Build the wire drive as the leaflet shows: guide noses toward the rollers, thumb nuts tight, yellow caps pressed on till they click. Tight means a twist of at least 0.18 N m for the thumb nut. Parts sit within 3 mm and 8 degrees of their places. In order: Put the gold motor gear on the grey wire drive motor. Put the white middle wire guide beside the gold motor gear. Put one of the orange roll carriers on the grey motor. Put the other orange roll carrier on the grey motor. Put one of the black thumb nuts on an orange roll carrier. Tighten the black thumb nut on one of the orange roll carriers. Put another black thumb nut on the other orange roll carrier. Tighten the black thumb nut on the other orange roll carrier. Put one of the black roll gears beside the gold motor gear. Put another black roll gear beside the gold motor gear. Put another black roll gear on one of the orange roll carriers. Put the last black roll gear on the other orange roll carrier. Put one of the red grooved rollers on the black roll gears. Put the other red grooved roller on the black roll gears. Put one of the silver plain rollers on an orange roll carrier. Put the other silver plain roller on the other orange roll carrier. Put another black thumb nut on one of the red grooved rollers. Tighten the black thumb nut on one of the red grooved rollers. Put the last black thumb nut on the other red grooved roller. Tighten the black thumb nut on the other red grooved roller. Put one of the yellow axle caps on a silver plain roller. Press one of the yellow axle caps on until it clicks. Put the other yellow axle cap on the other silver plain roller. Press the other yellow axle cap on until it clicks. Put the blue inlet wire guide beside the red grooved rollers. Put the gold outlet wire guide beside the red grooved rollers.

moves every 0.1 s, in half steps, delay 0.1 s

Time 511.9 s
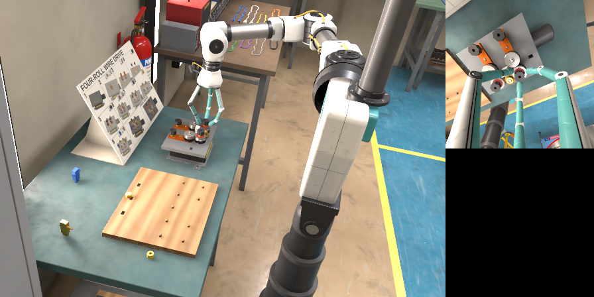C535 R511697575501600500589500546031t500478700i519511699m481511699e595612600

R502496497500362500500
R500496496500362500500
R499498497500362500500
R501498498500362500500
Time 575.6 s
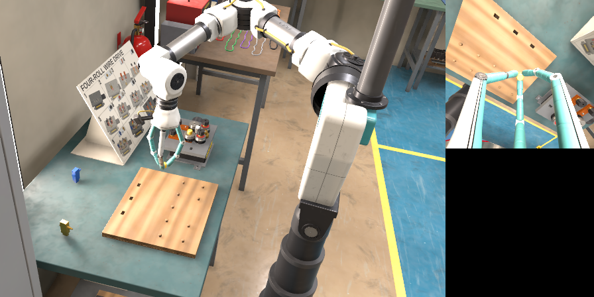C535 R482698512500600500508500600012t500489699i510506699m487508699e532597576

R542470634
R542472634i484490493m516491493
R542474634
R541478636
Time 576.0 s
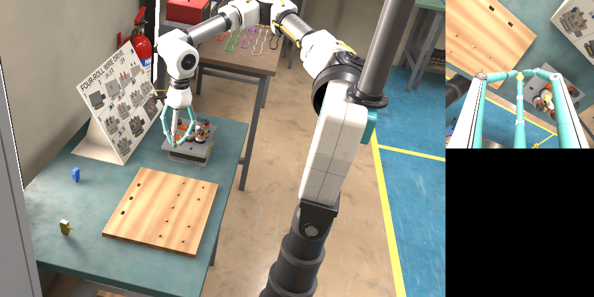C535 R489693534500600500508500600012t500489699i510506699m488508699e551595589

R541482636503500499500e613514542
R541488636e609516535
R540494633e606514528
R539504623
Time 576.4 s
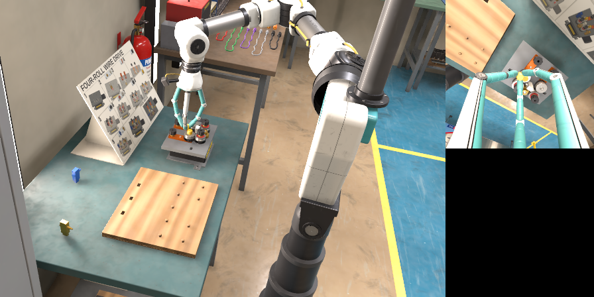C535 R496691560500600500507500600012t500489699i511506699m488508699e574598597

R532512609
R524522580
R516530553
R510524525
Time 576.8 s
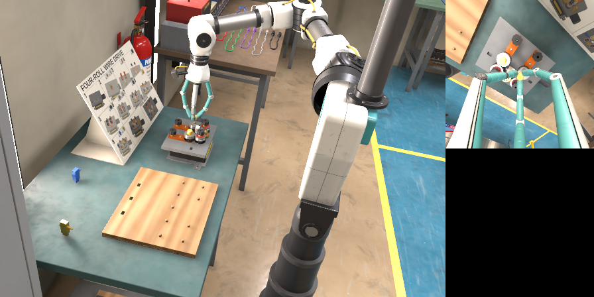C535 R500693575500600500508500600012t500489699i511506699m488508699e583601599

Rt500511497i483491493
hold
hold
hold
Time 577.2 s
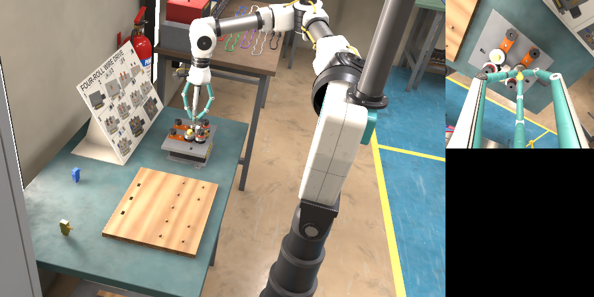C535 R501696577500600500508499600012t500489699i510506699m488508699e584602599

hold
R501498498
R501500498499500502500
R501504498
R501508498
R499510497
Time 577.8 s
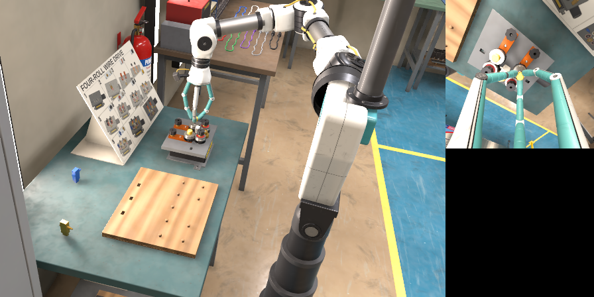C535 R501697577500600500508500600012t500489699i510506699m488508699e585603600

R499510497
R500510496
R502510497t500511496m515491494
hold
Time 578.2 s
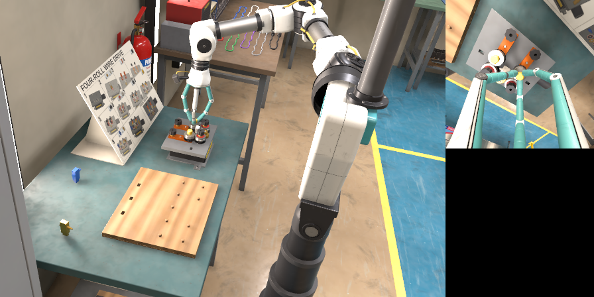C535 R501699577500600500508500600012t500489699i510506699m488507699e584603599

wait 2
Rt500506498i491496497m508495497
Rt500499500i500499500m500500501
Ri501500500m499500500
Rt500499500i501501500m499501500
Rt500498500i501501500m499501500
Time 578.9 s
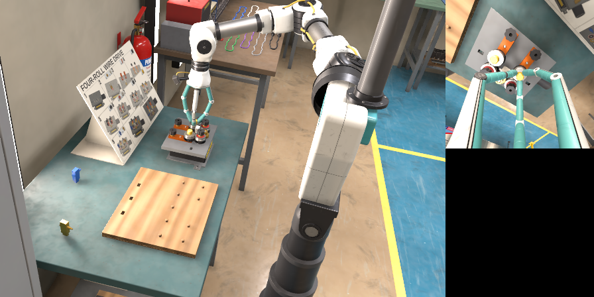C535 R501699577500600500508500600016t500487699i512507700m486508699e584603599

R501498498t500497500i502501500m498501500
Rt500497500i503502500m498501500
Rt500497500
Ri502501500m501500500
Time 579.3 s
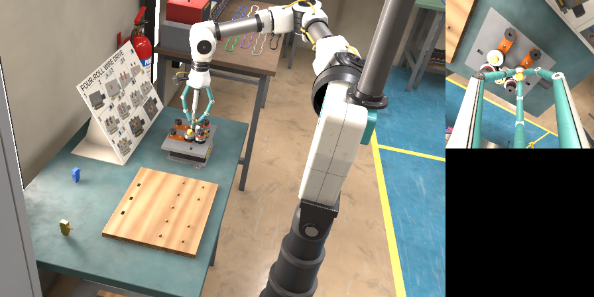C535 R501700577500600500508500600023t500483699i515509700m484509699e584603599

Rm501500500
Rm500499500
Rm499500500
R502492497
R502486497
R502480497
R504476498
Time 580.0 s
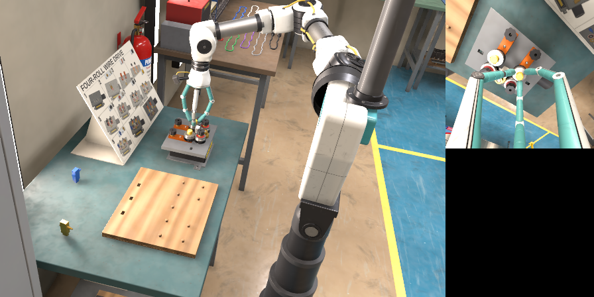C535 R501699577500600500508500600024t500482699i516509700m484509699e584603600

R504478498
hold
hold
hold
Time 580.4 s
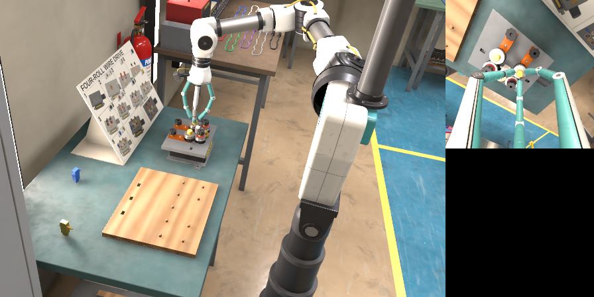C535 R501696577500600500508500600024t500482699i516509700m484509699e585603600

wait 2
Rt500503500i497498500m502499500
Rt500505500i495497500m504498500
Rt500505500i495497500
Rt500505500i495497500m504498500
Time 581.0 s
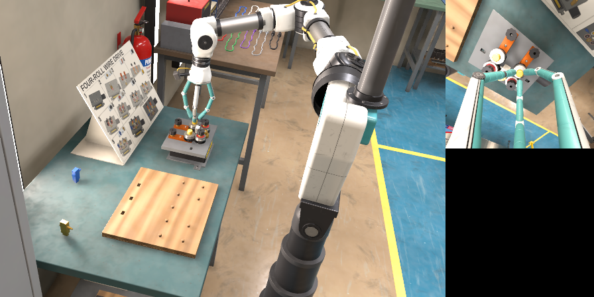C535 R501696577500600500508500600018t500485699i513508700m486508699e585603600

Rt500505500i495497500m504498500
Rt500505500i495497500m504498500
Rt500505500i495497500m504498500
Rt500505500i496497500m504498500
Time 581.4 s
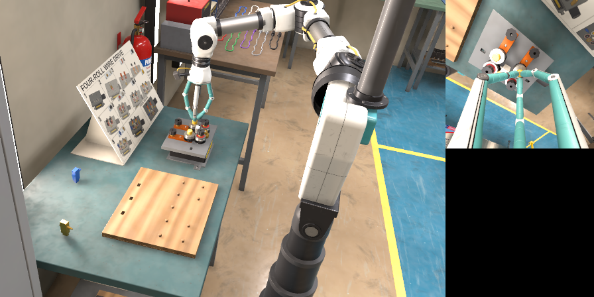C535 R501696577500600500508500600003t500493699i506503700m491505699e585603600

Rt500504500m504498500
Ri497498499m504497500
Rt500502499m501499500
Rt500507497i492495496m506496497
hold
Ri492495497
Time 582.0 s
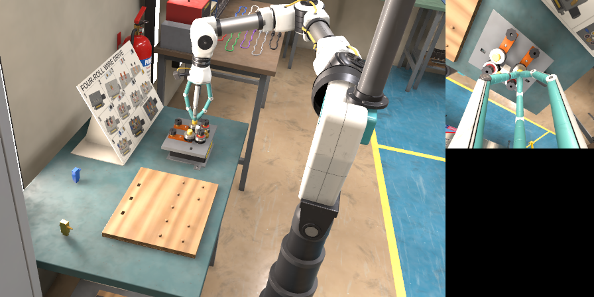C535 R501696577500600500508500600000t500495700i504503700m494504699e585603600

Rt500506498
R501498498
R501502498501500498500
R499506497
R499510497
R501514498t500505498
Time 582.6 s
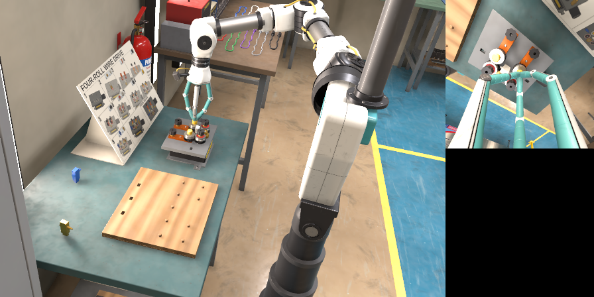C535 R501696577500600500507500600000t500495700i503504700m494504699e584603599

R503516499t500507497i491494496m508495497
R503520499t500512495i485490493m514492494
R503522499t500514495i483488492m516491493
R503524499
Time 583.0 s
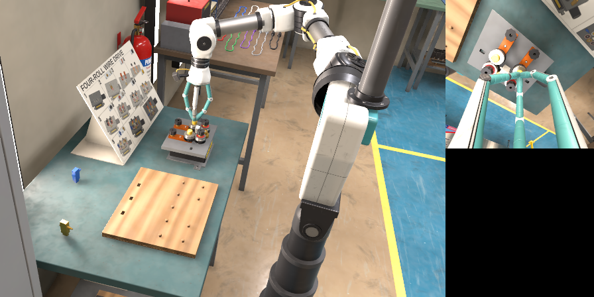C535 R501697577500600501508500600000t500496699i503504699m494503699e584603599

R503528499
hold
R500500500
R502500501
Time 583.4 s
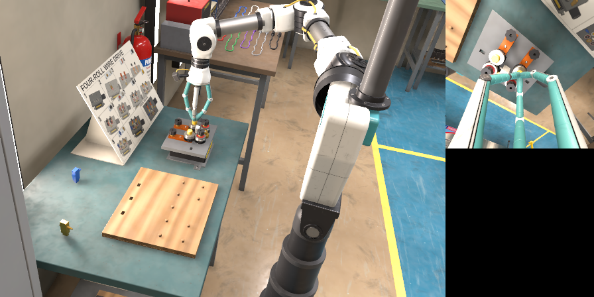C535 R501697577500600501508499600000t500497699i503504699m494503699e584603599

hold
hold
hold
hold
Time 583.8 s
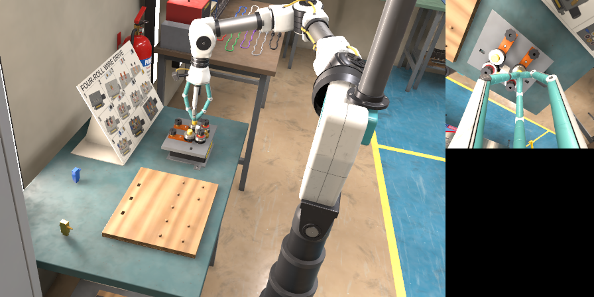C535 R501696577500600500507500600000t500496699i503503699m494503699e584603599

R505494496
R505488496
R504488498i483489492
hold
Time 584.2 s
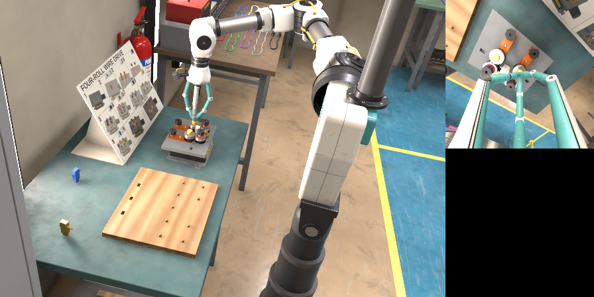C535 R501696577500600500507500600000t500496699i503503700m495503699e584603599

R502494497
hold
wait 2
R486496484t500511496i486490493m513492494
R467496469t500499498i498497497m502498498
